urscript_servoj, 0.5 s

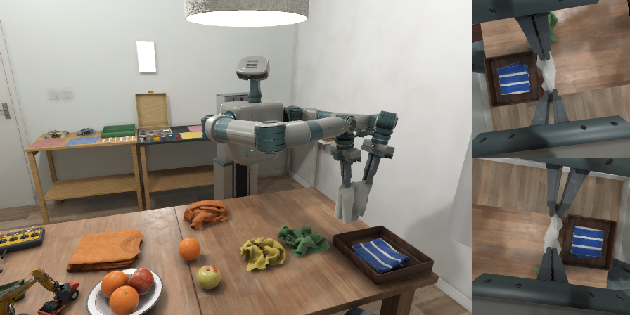R joints 97 5 -89 98 94 -81 17, 532 138 231, 5 18 -98, 97 -25 0, 2. L joints 85 50 -73 110 99 -96 -44, 556 240 233, -5 -18 -98, -97 25 0, 10. Torso joints 661. Base. Camera 1229 -830 712, -81 50 -32, 53 85 0
servoj([1.6897, 0.0956, -1.5486, 1.7084, 1.6331, -1.4075, 0.3011]) # right
rq_move(250) # right
servoj([1.4827, 0.8756, -1.2673, 1.9192, 1.7249, -1.6808, -0.7636]) # left
rq_move(235) # left
set_torso([0.661])
set_base([0.000, 0.000, 0.0000])

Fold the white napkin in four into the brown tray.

servoj([1.6909, 0.0954, -1.5481, 1.7089, 1.6333, -1.4094, 0.3013]) # right
rq_move(255) # right
servoj([1.4842, 0.8736, -1.2677, 1.9199, 1.7240, -1.6835, -0.7598]) # left
rq_move(243) # left
set_base([0.000, 0.000, 0.0001])
